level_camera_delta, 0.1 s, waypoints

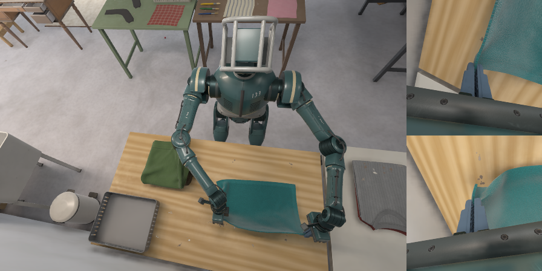R -39 1087 67, 0 95 -30, 14 30 94, 3. L 354 1081 -2, -22 93 -29, 1 30 95, 3. Base. Camera 2035, -10 90 43, 99 11 0

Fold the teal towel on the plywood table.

R502506493499500499499 L502506493499500500497 B500500500
